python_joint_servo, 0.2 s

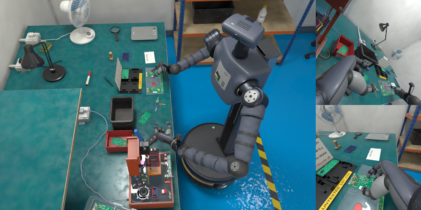R joints -31 33 2 117 -24 -75 141, 348 -485 45, 61 -17 -77, -25 -97 1, 19, tips 15 23 124, 16 69 125, 7 45 62, -10 43 56, -22 42 51. L joints 50 49 -89 98 15 19 130, 467 29 180, -27 -95 -13, -96 26 12, 27, tips 15 -17 125, 15 -76 126, 7 -44 74, -10 -40 66, -21 -39 59. Torso joints 738. Base. Camera 760 838 1542, -19 -56 -81, -95 32 0
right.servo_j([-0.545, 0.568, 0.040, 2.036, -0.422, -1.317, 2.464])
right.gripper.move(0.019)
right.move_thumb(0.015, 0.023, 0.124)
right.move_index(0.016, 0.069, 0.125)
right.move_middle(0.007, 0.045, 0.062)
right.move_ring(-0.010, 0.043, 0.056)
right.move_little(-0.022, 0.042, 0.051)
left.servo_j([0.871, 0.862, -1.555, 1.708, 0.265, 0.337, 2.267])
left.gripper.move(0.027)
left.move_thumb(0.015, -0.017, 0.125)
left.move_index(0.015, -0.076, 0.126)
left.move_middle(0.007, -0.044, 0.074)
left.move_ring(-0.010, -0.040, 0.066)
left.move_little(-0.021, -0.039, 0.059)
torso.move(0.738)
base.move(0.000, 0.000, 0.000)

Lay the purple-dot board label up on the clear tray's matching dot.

right.servo_j([-0.547, 0.559, 0.035, 2.025, -0.435, -1.305, 2.472])
right.gripper.move(0.004)
right.move_thumb(0.016, 0.034, 0.121)
right.move_index(0.017, 0.058, 0.122)
right.move_ring(-0.010, 0.044, 0.055)
right.move_little(-0.021, 0.041, 0.051)
left.move_thumb(0.015, -0.018, 0.125)
left.move_little(-0.021, -0.040, 0.058)
